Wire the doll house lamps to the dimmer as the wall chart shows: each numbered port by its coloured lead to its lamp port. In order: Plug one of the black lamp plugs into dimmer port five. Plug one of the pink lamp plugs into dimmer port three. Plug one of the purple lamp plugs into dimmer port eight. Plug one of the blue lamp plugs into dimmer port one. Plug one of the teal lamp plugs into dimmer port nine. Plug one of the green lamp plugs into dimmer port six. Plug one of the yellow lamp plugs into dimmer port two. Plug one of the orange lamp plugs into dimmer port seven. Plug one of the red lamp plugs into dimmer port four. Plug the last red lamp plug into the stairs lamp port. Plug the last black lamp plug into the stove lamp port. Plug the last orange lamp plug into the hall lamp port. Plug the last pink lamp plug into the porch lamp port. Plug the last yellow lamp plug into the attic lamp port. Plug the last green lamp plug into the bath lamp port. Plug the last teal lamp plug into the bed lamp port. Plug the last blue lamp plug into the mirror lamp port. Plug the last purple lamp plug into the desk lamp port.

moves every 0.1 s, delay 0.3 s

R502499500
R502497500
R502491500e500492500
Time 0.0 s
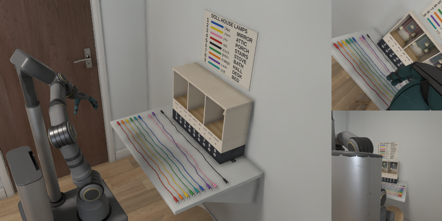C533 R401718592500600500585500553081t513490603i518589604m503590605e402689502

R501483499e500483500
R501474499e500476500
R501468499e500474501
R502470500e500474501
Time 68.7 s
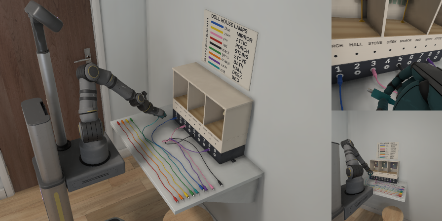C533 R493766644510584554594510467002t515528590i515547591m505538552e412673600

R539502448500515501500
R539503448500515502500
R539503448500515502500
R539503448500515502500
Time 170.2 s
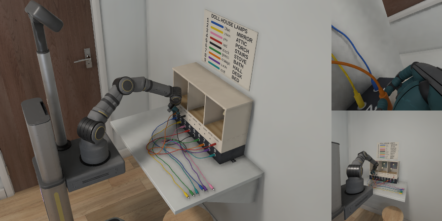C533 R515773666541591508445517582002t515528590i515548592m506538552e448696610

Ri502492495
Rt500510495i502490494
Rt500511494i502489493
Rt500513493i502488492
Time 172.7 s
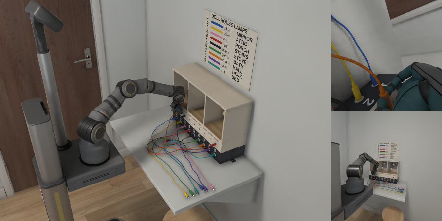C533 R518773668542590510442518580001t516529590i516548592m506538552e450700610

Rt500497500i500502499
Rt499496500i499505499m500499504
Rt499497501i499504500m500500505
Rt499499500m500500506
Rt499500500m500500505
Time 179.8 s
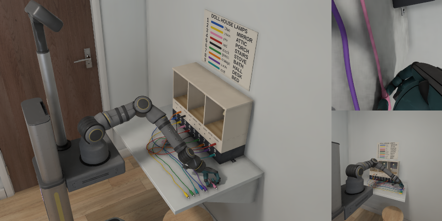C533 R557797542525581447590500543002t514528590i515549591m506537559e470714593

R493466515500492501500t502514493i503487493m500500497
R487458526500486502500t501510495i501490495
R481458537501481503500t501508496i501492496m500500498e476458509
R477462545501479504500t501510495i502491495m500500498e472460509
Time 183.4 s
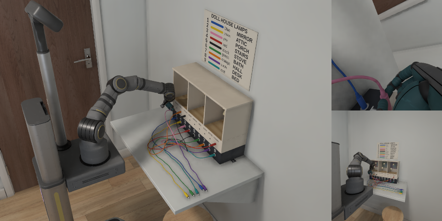C533 R508773676542591504453518586002t515528590i515548592m506538553e438699617

hold
hold
hold
R501499500503502497500
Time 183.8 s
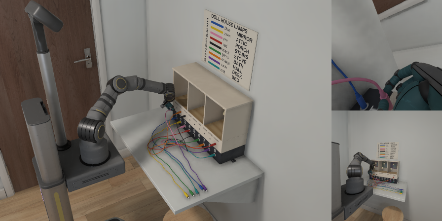C533 R508773676542590505453518587002t514529590i517548592m506538552e438699617

R501498499505504493500
R501498498506506490500e484488500
R500498498506506490500
R500499498504504493500
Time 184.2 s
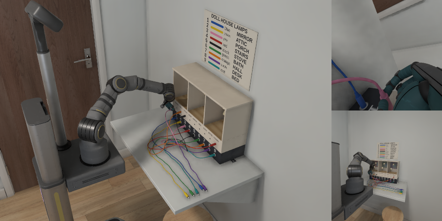C533 R508773676545589506455517588002t514529590i516548592m506538552e437698617

hold
hold
R501499499
hold
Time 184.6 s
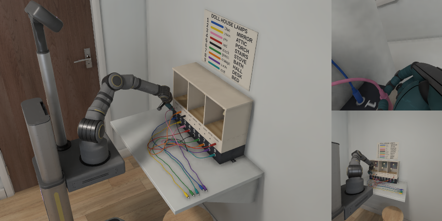C533 R508772676554584508462516591002t514529590i516548592m506538552e433694617

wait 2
R503499501
R506499502500501500500
R508500502
R507500502t503508497m500500501
R505500502
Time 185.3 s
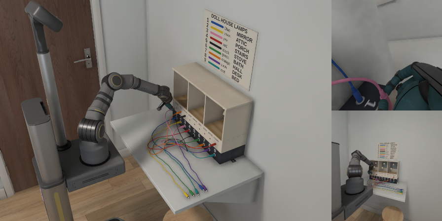C533 R509772676554584508462516591002t514529590i516548592m506538552e433695617

Rt503509496
R503499500t502511495i501490493
Rt501512494i501488492
Rt501514493i502487491
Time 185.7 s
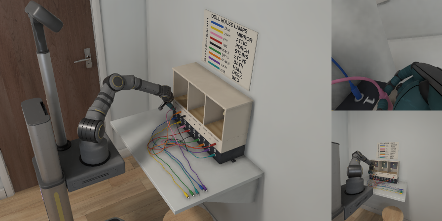C533 R510772677554584508462516591002t516528590i516548592m506538553e434696617

Rt501515492i501485490
R500499498t502517491i502484489
R495499496
R492499495t501517491
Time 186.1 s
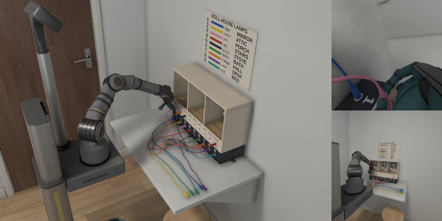C533 R511772677554584508462516591001t516529590i516547591m506538553e434696617

R493499496t501513493i503487491
Rt500509496i502491494m500500499
Rt500507497i502492495
hold
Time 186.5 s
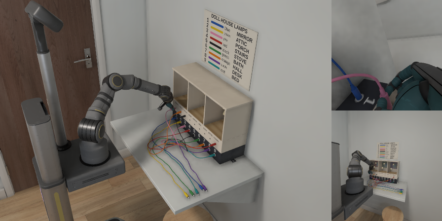C533 R509772676554584508463516591001t517529590i515547591m506538553e433694617

hold
hold
hold
R502500500498495503500
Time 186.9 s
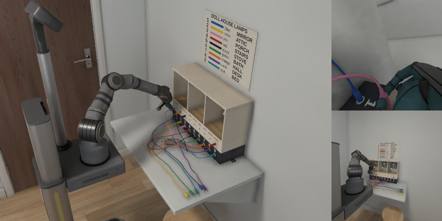C533 R509772676554584508463516591002t516528590i517548592m506538552e433694617

R503500501497490505500
R504501502496488506500
R505501502497490505500
R506500502498494503500
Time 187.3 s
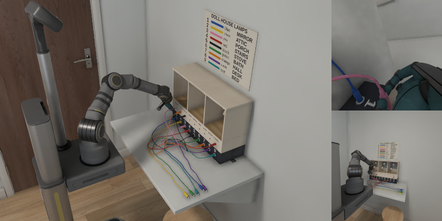C533 R509772676552585508459516590002t516529590i517548592m506538552e435696617

R507500502
R506500502500499501500
hold
Rt500510496i500490494m500500501
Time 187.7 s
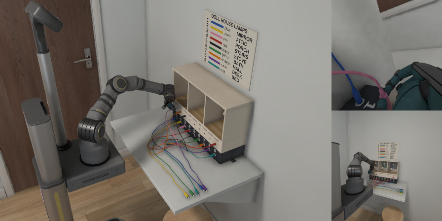C533 R510773677547588511449517584002t516528590i517548592m506538552e439700617

Rt500511495i501489493
Rt501513494i501487492
Rt501515493i501486491
Rt501516491i503485489
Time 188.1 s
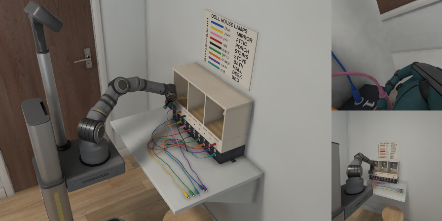C533 R511773678546588511448517584001t516529590i518547591m506538552e440701617

Rt501517491i504484489
R503499499
R505499500500499500500i503484488
R508499501500498499500
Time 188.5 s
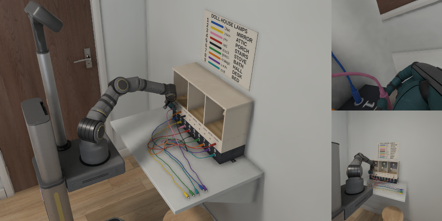C533 R511773678546588511448517584001t516529590i516548592m506538553e440701617

R511499502501498499500
R512499503
R512499503
R512499502500500500500
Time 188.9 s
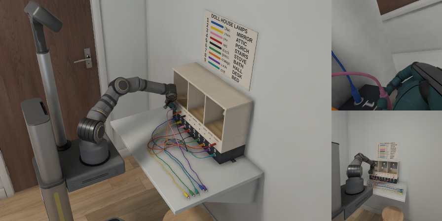C533 R511773678546588512447517583001t516529590i516548591m506538553e442702617

R510499500
R508499499
R503499497
R499500496
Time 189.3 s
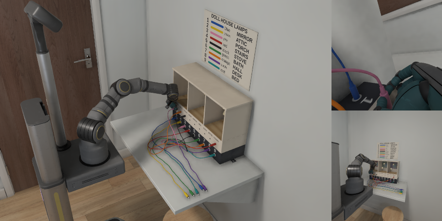C533 R513773679546588513445517582001t518530590i516548591m506538553e443704616

R498500496
hold
hold
hold
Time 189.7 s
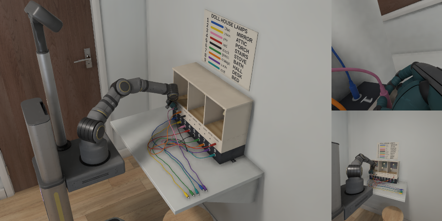C533 R513773679546588513446517582000t517530590i516548592m506538553e442702616

Rt501510494i502488493
Rt500503499i500497499
Rt500499500i500501500
Rt500499500
Rt500498500i500501500
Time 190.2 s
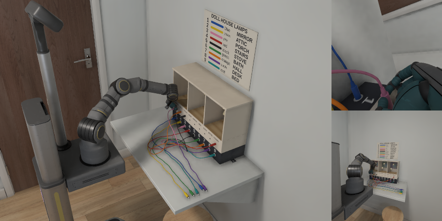C533 R512773678546588512446517583001t516530590i515549592m506538553e442702616

Rt500497500i500502499
Rt500496500i500503499
Ri500503499
Rt500499500
Rm500499504
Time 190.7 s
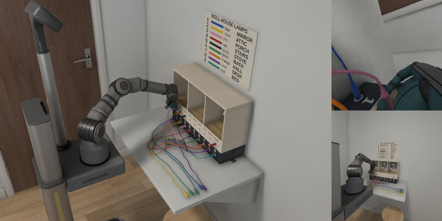C533 R512773678546588512446517583006t515527590i515552592m506538553e442702616

Rt499500500m500498506
Rt499499500i499501500m500499507
Rm500500505
Rm500500504
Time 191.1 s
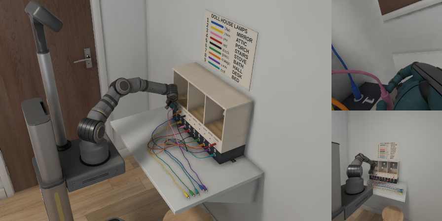C533 R512773678546588512446517583007t515525590i515554591m506537556e442702616

hold
hold
R496488494500501500500
R493477486501504499500
R490473471502509498500
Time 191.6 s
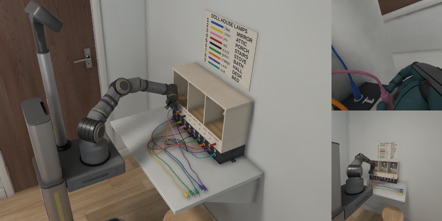C533 R512773678546588512446517583008t515525590i515555591m506536562e442702616

R491477456503515498500
R492482445504519497500
R494486439504522497500
R498492437504522497500
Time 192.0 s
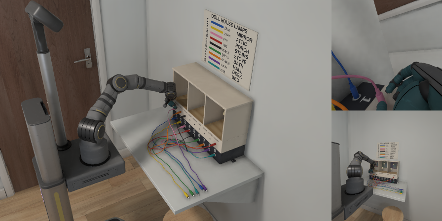C533 R510766672548587511452516586008t515524590i514555591m506536562e435691613

R503497436504522497500e486472474
R510502437504521497500
R513505438503520497500
R516508438503519498500
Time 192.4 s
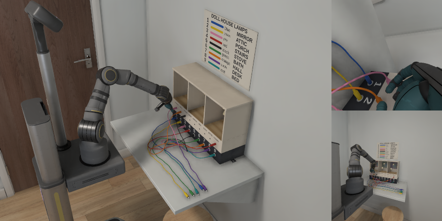C533 R508761651554584503476512596008t515524590i514555591m506536562e427677603

R517508438503519498500
R518509439504519497500e507499494
R518508440504519497500e508502498
R518508440504520497500e510504501
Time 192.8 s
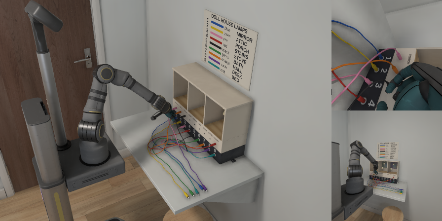C533 R513763629556583494500508600008t515524590i514555591m506536562e428673597

R518508440504519497500e513505502
R518508439503519497500e516508503
R518508439503519496500
R518508439503520496500
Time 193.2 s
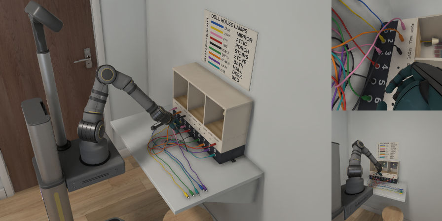C533 R519766608556581485524502597008t515524590i514555591m506536562e432674597

R518509440504519497500
R518509440504519497500e527515501
R518508440504519497500e529517499
R517508440504519496500e529518497
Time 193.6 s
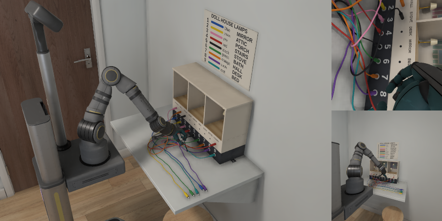C533 R525769586555580475545497589008t515524590i514555591m506536562e439678597

R515509440504519497500e529518494
R510512441503518497500
R504515443503517497500
R496519447503516497500
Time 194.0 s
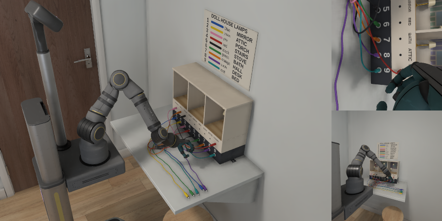C533 R531772565551579467564490576008t515524590i514555591m506536562e450684596

R489521451503514497500
R484523455502512498500
R482524458502511498500
R482522462502510499500e520522489
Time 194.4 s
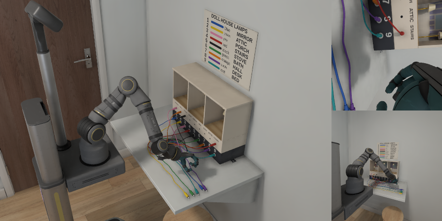C533 R531778545546579460578485561008t515524590i514555591m506536562e459690592

R485519468502509499500e517520490
R490512479e511514493
Re505506496
hold
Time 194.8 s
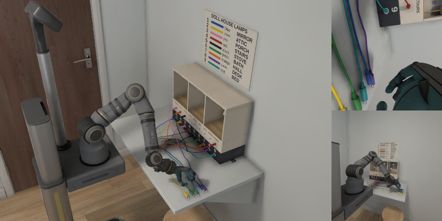C533 R524787529542580456585481549008t515524590i514555591m506536562e466698587

hold
hold
R499510502
R498519504
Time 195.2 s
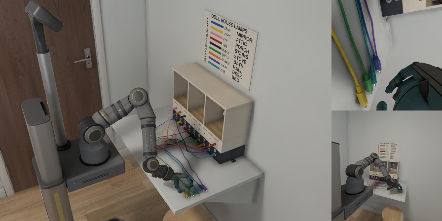C533 R523788526541580456586481547008t515524590i514555591m506536562e468699586

R496522503499500500500
R494518500499500502500
R493512497497500506500
R492508496495500510500
R493505496493500512500
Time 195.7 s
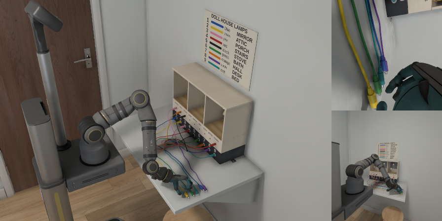C533 R522794527541579455586481547008t515524590i514555591m506536562e470704586

R494505497493500511500
R497503498495500508500i500499500
R499502499
hold
